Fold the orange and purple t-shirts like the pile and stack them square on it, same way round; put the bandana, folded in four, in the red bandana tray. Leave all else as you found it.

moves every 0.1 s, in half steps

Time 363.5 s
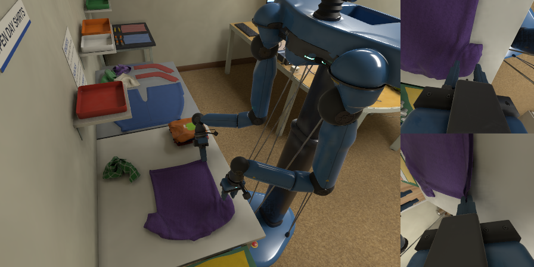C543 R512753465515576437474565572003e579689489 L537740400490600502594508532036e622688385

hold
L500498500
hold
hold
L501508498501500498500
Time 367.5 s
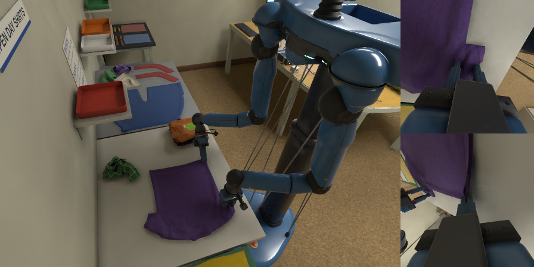C543 R512753465515576437474565572003e579689489 L539756398498600506595500532026e619688386

L500504500500500500490
L500502500500500500490
L500502500500500500490
L500504500
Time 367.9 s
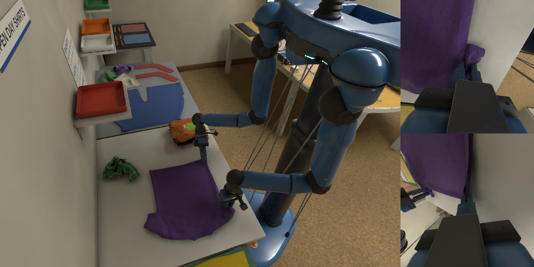C543 R512753465515576437474565572003e579689489 L539756398498600506595500532016e619688386

L500504500498500499492
L502504501498500499492
hold
L503504499
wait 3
L503506499
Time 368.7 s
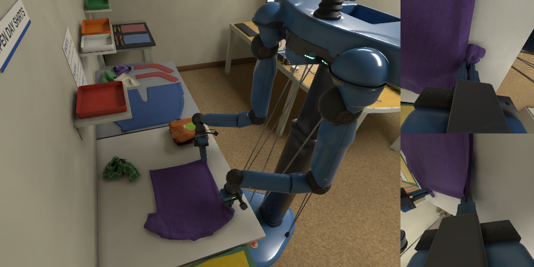C543 R512753465515576437474565572003e579689489 L539756398498600505595500532009e619688386

hold
hold
hold
hold
L503504499
hold
hold
L502506501
hold
hold
hold
L503504499
hold
hold
hold
L503506499
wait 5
L502504501
hold
hold
L501506498
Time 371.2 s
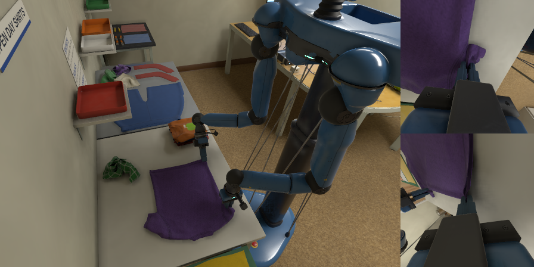C543 R512753465515576437474565572003e579689489 L539756398498600505595500531009e619688386

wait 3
L503504499
hold
L502506501
hold
hold
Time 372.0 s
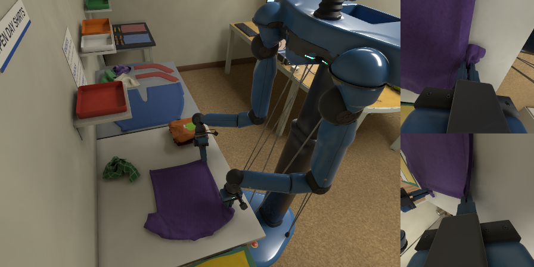C543 R512753465515576437474565572003e579689489 L539756398498600505595500532009e619688386

hold
L501504498
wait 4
L502506501
hold
hold
L503504499
hold
hold
R500496500501506494500 L501500498501500498500
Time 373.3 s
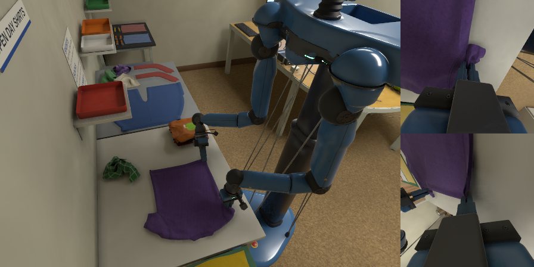C543 R512753465515576437475565572003e579689489 L539756398498600505595500531008e619688386

R500494500502514488500 L501494498
R498492499504520481500 L498488499501500498500
R498492499503524479500 L497484498502500497495
R497490501502526476500 L494482499502500497500
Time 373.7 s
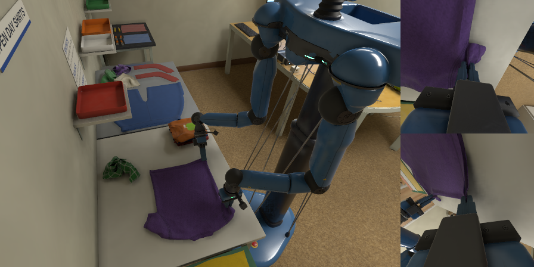C543 R512751465516575436496565576003e579689489 L539753398500600506595498532007e618688387

R496490500502526476500 L494482499500500496500
R497490498502526476500 L492482498500500496500
R497490498503526474500 L491484495502500497500
R494490499505526475500 L493484496502500497500
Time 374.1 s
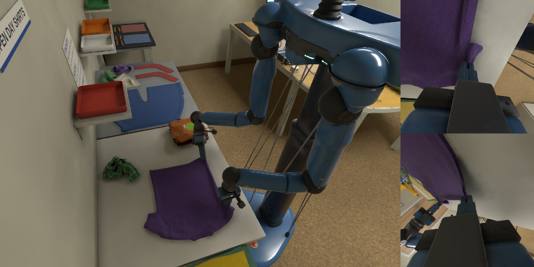C543 R511749465517573434524562575003e577689489 L537750397503600507595495531004e615689387

R494490499505526475500 L490482497502500497500
R495490497503524474500 L488482498501500494500
R493490496502524476500 L487484495501500494500
R490490497502524476500 L485484494502500497500
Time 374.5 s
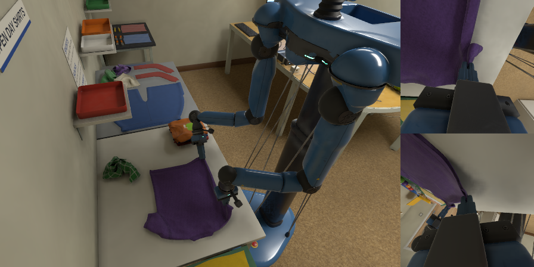C543 R509747464519571432549553569003e576689489 L534746396507599508595491531004e611689388

R489490499501526473500 L485484494502500497500
R490492497501526473500 L484486496501500494500
R491492495500524475500 L482488495501500494500
R489494496500524475500 L483490493501500494500
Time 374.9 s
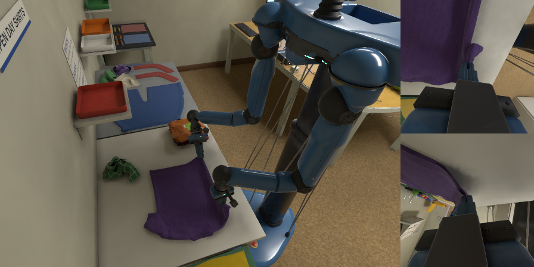C543 R507745463519568429570541558003e573690490 L531743395511599509594487531004e605690388

R486494497503524474500 L482492495503500495500
R487496495503524474500 L481492494502500497500
R487496495503524474500 L480492491501500494500
R486496497504522472500 L477494492501500494500
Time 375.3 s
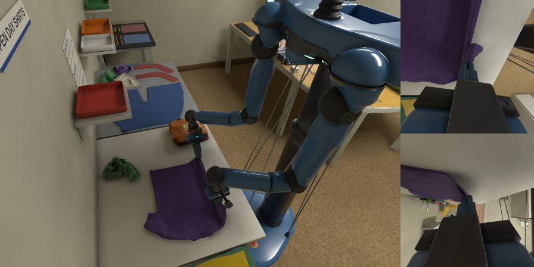C543 R504744462520565427586524544003e570690490 L526741394515598511593482531004e598690388

R484498496506522473500 L479496493501502494500
R484498496506522473500 L479496493503502495500
R484498496506522473500 L477496492503500495500
R484498496509522473500 L479496493501500494500
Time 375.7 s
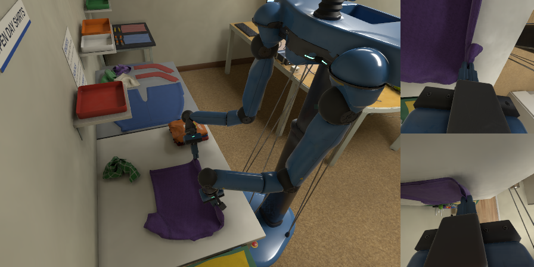C543 R500744461521564426595503530003e565690491 L521741392519597512593478530004e591689388

R485498494509522473500 L478496494500500496500
R484500496508522474500 L479498493502500497500
R484500496508522474500 L479502493503500495500
R487500495509522473500 L479504493501500494500
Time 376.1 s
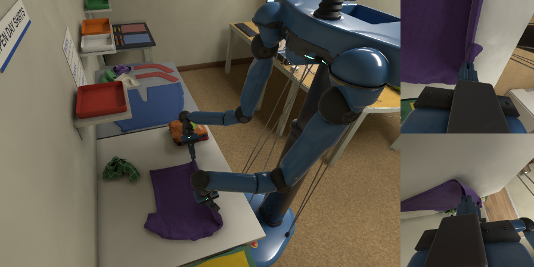C543 R497744460522564427597482513003e562689492 L516741391523596514592474530004e584688387

R487502495509522473500 L481506494501500494500
R486504497509522473500 L482508492503500495500
R486506497509522473500 L482510492503500495500
R486506497510522474500 L482512495501500494500
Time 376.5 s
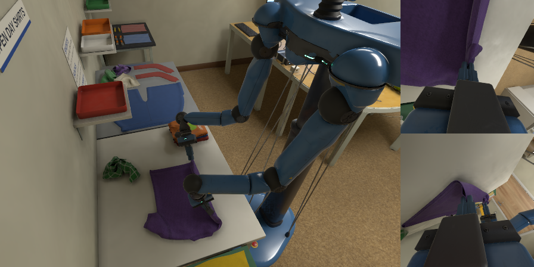C543 R494745459523564427592461495003e558689492 L512743389527595515591469529004e577686386

R486506497510522474500 L482512495500500496500
R487508495510522474500 L484512496502500497500
R487508495510520474500 L485512494502500497500
R489506496509522475500 L485512494500500496500
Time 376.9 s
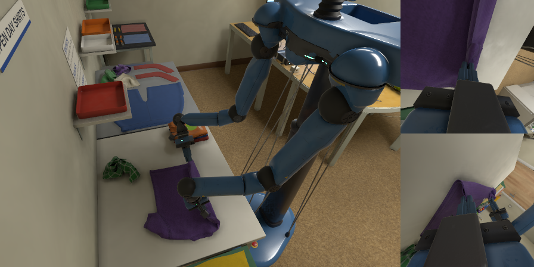C543 R491747458525565428580444478003e553688492 L509746388531594516589466529004e571684385

R490506497508522474500 L487512495
R490508497508522474500 L487512495501500498500
R490508497510524474500 L489512496
R490510497510524474500 L489512496501500498500
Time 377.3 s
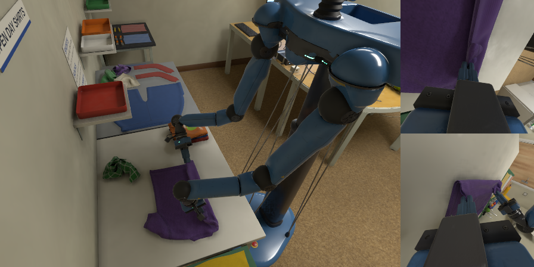C543 R488748458525564428562432461003e550688492 L506748387532593517589464529004e566682385

R490510497509522475500 L489514496501500498500
R492510498509522475500 L490516497501500498500
R492510498509522475500 L490514497501500498500
R495510497507520479500 L492512498
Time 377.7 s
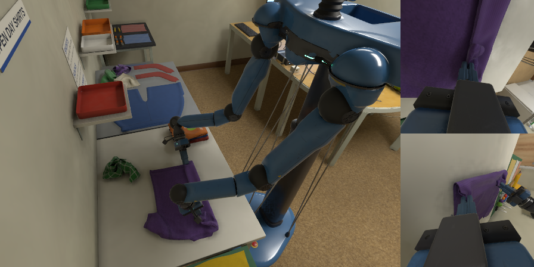C543 R486751457525564428541425447003e547687493 L504752386534592517588462528004e562680384

R497506498506516485500 L494508499
R498504499502508492500
R500500500
R500498500500500500500
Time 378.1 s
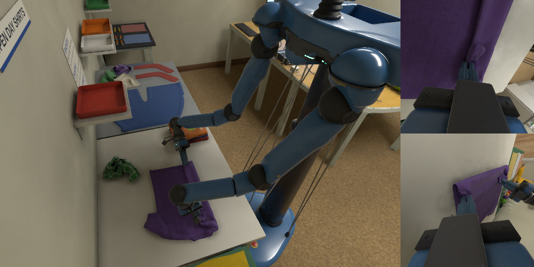C543 R486752457524564427534424444003e547687493 L503753386534593517588463528004e561679384

hold
R500500500 L500502500500500500524
hold
hold
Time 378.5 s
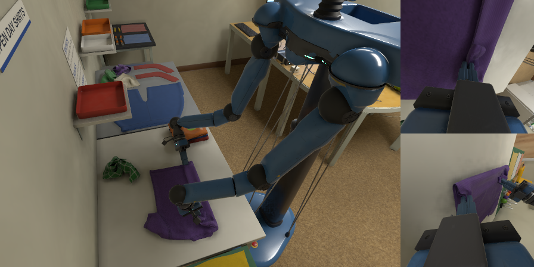C543 R486752457525564427534424444003e547687493 L503753386534593517588463528004e560679384

hold
hold
hold
hold
L497498498498500503500
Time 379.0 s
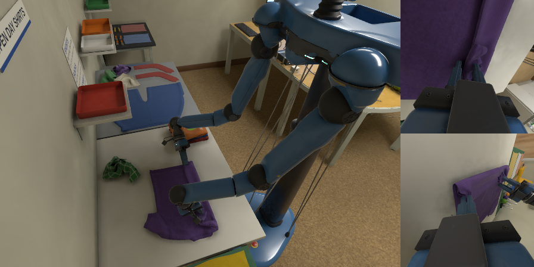C543 R486752457524564427534424444003e547687493 L503753386534593517588463528028e560679384

L489496496494500510500
L479500493492500518500
L469504490491500525500
L462506486490500526500
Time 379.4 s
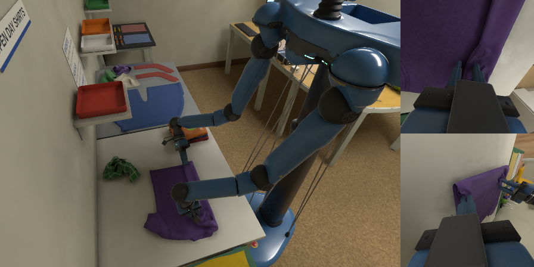C543 R486752457525564427534424444003e547687493 L499753385522597512592475530028e564681385

L458506485491500527500
L453504485491500527500
L453504485491498525500
L452502487493498521500
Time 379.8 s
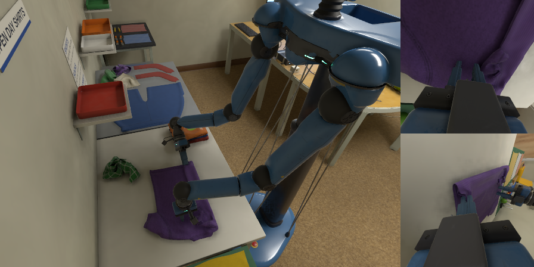C543 R486752457524564427534424444003e547687493 L489754381502600506595496531028e566682385

L452498487494500519500
L452488487494500519500
L456478489496500516500
L464474494496500511500
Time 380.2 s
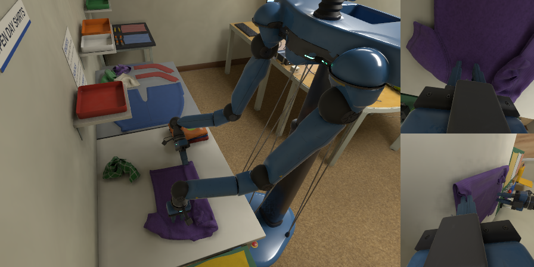C543 R486752457524564427534424444003e547687493 L478752379489599502594510531028e564681385

L477476496
L489486499498500503500
L496494500
hold
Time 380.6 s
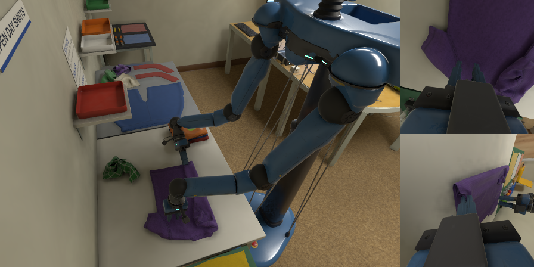C543 R486752457525564427534424444003e547687493 L475749378486599500594514531028e563680385

hold
L518486505500500500508
L537472512
L557470516501500503500
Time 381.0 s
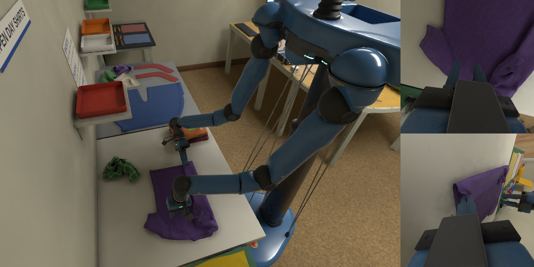C543 R486752457525564427534424444003e547687493 L480745380485599500594514531036e567682385

L571472521
L579486526501498503500
L581500527499498502500
L578510528499500502500
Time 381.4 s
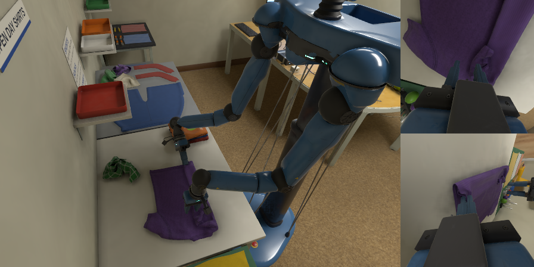C543 R486752457525564427534424444003e547687493 L497743385483598500593517532036e585688387

L570516526
L552528518
L529538509
L513538505
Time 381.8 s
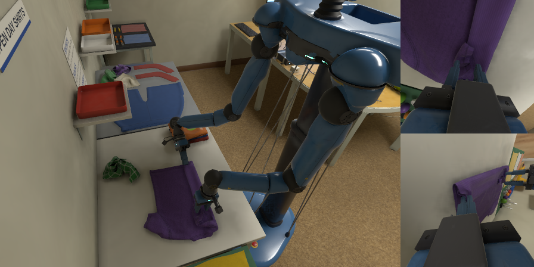C543 R486752457524564427534424444003e547687493 L507749389482598500593517532036e597689388

L503534502
L500524500
L500516500
hold
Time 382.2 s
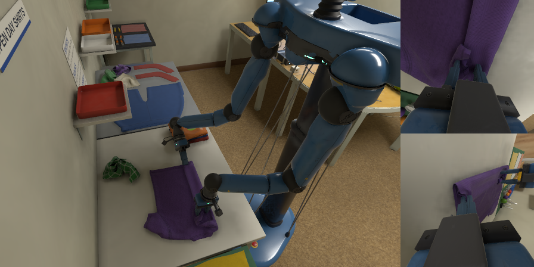C543 R486752457525564427534424444003e547687493 L507754389482598500593517532036e597689388

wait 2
L500500500
L500500500500500500490
L498498499500500500490
L497496498500500500490
L497496498
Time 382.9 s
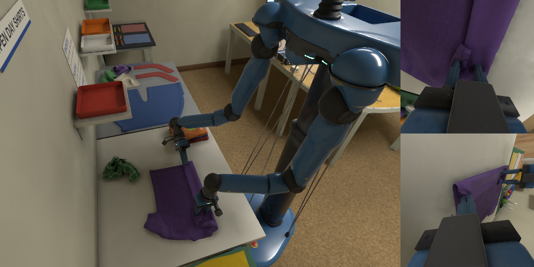C543 R486752457524564427534424444003e547687493 L507754389482598500593517532036e597689388

L497498498
L498498499500500500490
L498500499500500500490
L500500500500500500490
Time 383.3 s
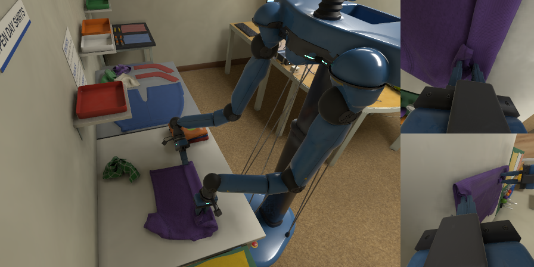C543 R486752457524564427534424444003e547687493 L506753388482598500593517532021e596689388

L500500500500500500490
L500500500500500500492
L500500500500500500495
hold
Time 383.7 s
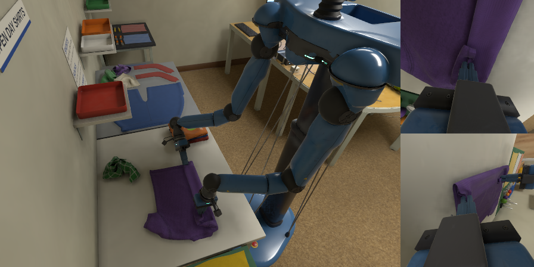C543 R486752457524564427534424444003e547687493 L506754388482598500593517532003e596689388

hold
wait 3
L498488499499500497500
L497476498501500494500
L490470497505500487500
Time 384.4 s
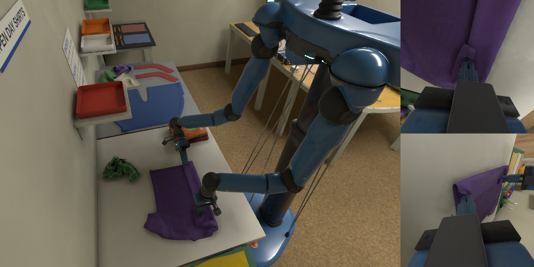C543 R486752457524564427534424444003e547687493 L506751388485599500594515532003e595689388

L484470496506500481500
L478478494508502474500
L474486492509502473500
L470490492511500472500
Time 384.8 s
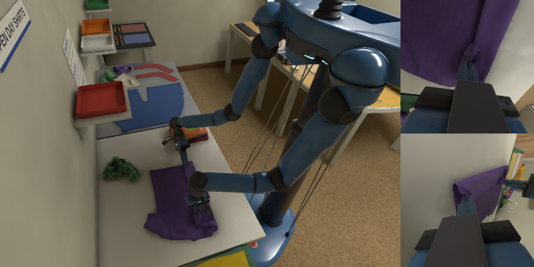C543 R486752457524564427534424444003e547687493 L501746387502600506595496531003e580687387

L470496492509500471500
L470504492509500473500
L470510492510500474500
L471516495509502475500
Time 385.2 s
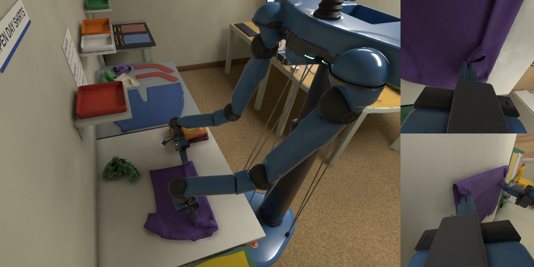C543 R486752457524564427534424444003e547687493 L494747385523596513592474530003e559679384

L475522495507502479500
L481524496504500484500
L489520499504500489500
L497512501e457460494
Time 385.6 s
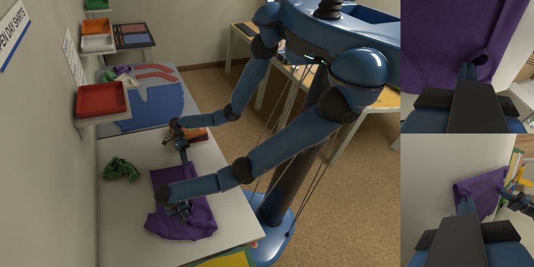C543 R486752457525564427534424444003e547687493 L490752385536592517587460528003e542666382

L500504500501500498500e485482498
Le497498501
hold
hold
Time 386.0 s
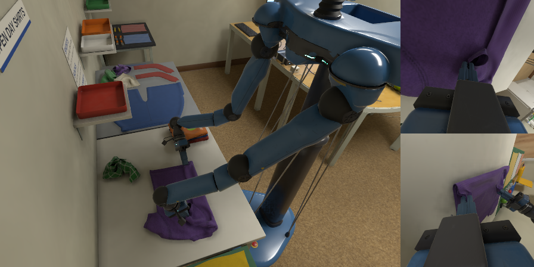C543 R486752457524564427534424444003e547687493 L490752385537591518587460528003e540664382

hold
hold
R500500500500500500525 L502500501500500500529
hold
hold
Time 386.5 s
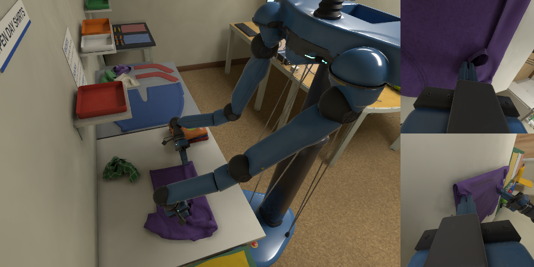C543 R486752457524564427534424444003e546686493 L490752385537591518587460528003e540664382

hold
hold
hold
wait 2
R502498501
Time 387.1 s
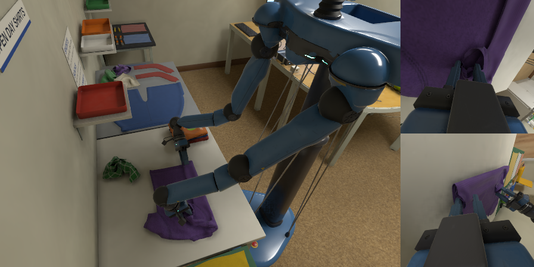C543 R486752457525564427534424444027e546686493 L490752385537591518587460528032e540664382

R501496503 L496498500498500503500
R499492506 L492500498495500509500
R496492516 L485502494493498517500
R492496526 L477502492492498523500
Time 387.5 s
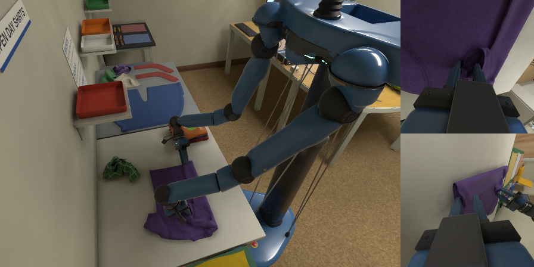C543 R486750459524564427534424444028e546686493 L488753384530594515590467529032e544668382

R490500531 L475504491492500526500
R489500533 L473504491492500526500
R488496530503500502500 L469502490491498529500
R485488526507498504500 L466498488490498531500
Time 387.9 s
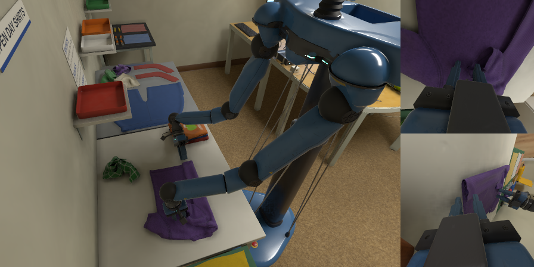C543 R483750466524565428534425444028e544686495 L482753382510599509594487532032e552674384

R481476517515494511500 L467488489488500530500
R477464508522490517500 L469480490490500526500
R475460500523486520500 L474478490493500521500
R471464495522484522500 L477476492496500516500
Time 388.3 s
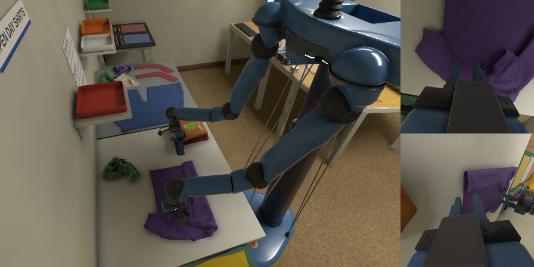C543 R478743468521577440546438437028e545686494 L475750380491600502594508532032e559678385

R469470490519480522500 L481476494496500511500
R468476487515478522500 L484476496497500510500
R469478485513476521500 L488478498498500508500
R471480486512474523500 L490478497497500505500
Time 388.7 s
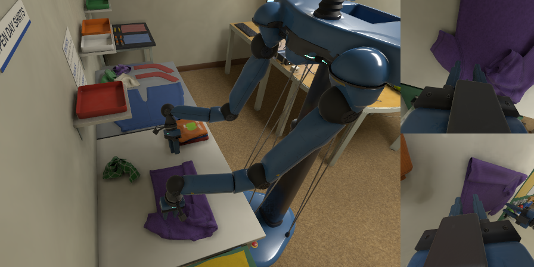C543 R471738465516587453565456439028e542685491 L471745379483599500593516532032e561679385

R472482484512474523500 L493478496498500503500
R470484483512474520500 L492478498500500504500
R471486482512474520500 L492480498
R471488482510472519500 L492480498499500502500
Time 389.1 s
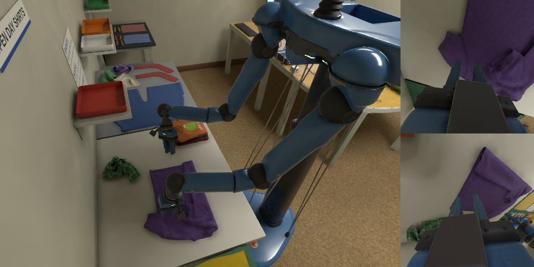C543 R465734462509593465583473450028e539684488 L469740378480598499593519531032e561679385

R469486482510472519500 L492478498498500503500
R469486482510472519500 L492480498
R471488482511470518500 L491480495
R471488482512470516500 L489478496
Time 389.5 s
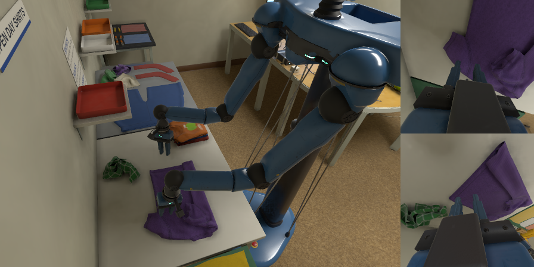C543 R458731458503596474594489469028e535683485 L467735377479598498593521531032e560678385

R471486482512470516500 L487480495
R471488482513470514500 L487480495
R471488482512470511500 L487480495
R473488483513468510500 L486482497
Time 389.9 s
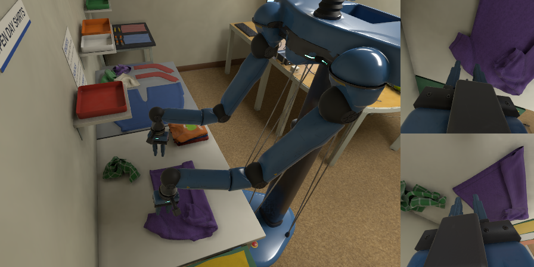C543 R452729454498599483600501491028e530680482 L464731376479598498593521531032e557677384

R476490482514468508500 L486484497501500498500
R476490482514468508500 L489484496
R476492482512468507500 L489484496501500498500
R477492485513470505500 L489486496502500497500
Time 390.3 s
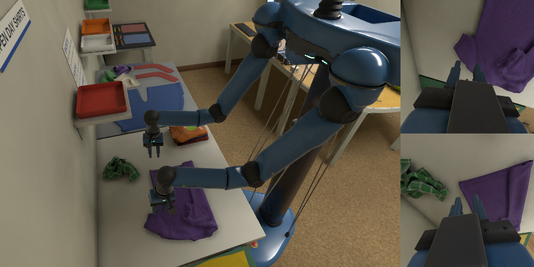C543 R446727450495600492598506516028e525677477 L462728376480598499593519531032e553674384

R482494487511474504500 L489488496
R487496490508480502500 L492490498
R494496494503490502500
L500498500
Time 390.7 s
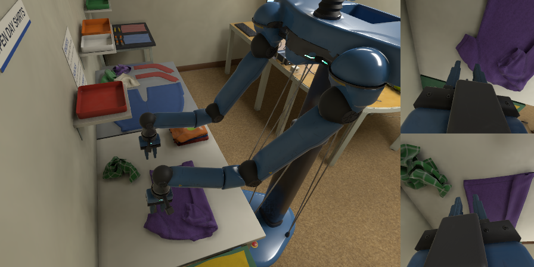C543 R443726448494600498595506531028e522675474 L460726375481598499593518532032e550673383

L500498500
R502500501500500500500
R500498500 L496498500499500497495
R497492496504500497500 L473492499501500489500
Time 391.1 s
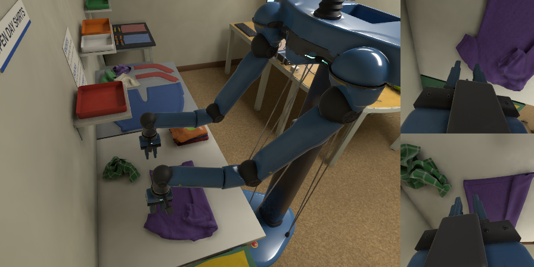C543 R443726448494600498595507531028e522675474 L459726375482598499593517532032e550672383

R494484494506500494500 L454484497504500484500
R492482493507500492500 L448482494504500484500
R494484494506500494500 L453484494503500486500
R497486496504500497500 L467486497501500489500
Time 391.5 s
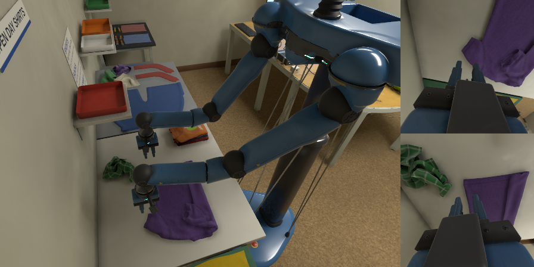C543 R442722446498600502595501532028e518671472 L449723374494600502595505532027e532655381

hold
hold
L502498501500500500500
L500498500
